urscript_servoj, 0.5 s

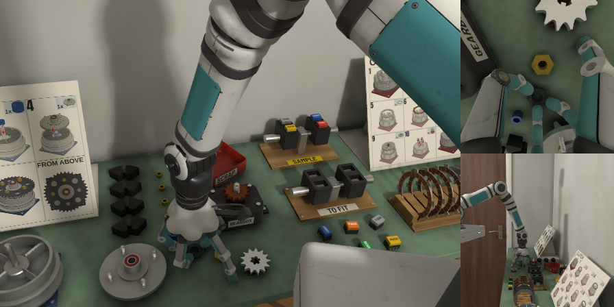R joints -50 56 101 -1 23 -80, 389 387 5, 0 -1 -100, -65 76 -1, 30, tips 0 -23 132, 95 -31 141, 14 18 133, -13 18 133, -100 -33 140. Torso joints 821. Base. Camera -124 272 664, 79 8 -61, 13 -99 4
servoj([-0.8684, 0.9730, 1.7677, -0.0174, 0.4045, -1.3997])
rq_move(207)
set_thumb([0.000, -0.023, 0.132])
set_index([0.095, -0.031, 0.141])
set_middle([0.014, 0.018, 0.133])
set_ring([-0.013, 0.018, 0.133])
set_little([-0.100, -0.033, 0.140])
set_torso([0.821])
set_base([0.000, 0.000, 0.0000])

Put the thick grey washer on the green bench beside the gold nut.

servoj([-0.8642, 0.9747, 1.7760, 0.0008, 0.3874, -1.4191])
rq_move(231)
set_thumb([0.000, -0.018, 0.129])
set_index([0.103, -0.033, 0.136])
set_middle([0.011, 0.014, 0.130])
set_ring([-0.010, 0.014, 0.130])
set_little([-0.103, -0.033, 0.138])
set_base([0.000, 0.000, -0.0001])
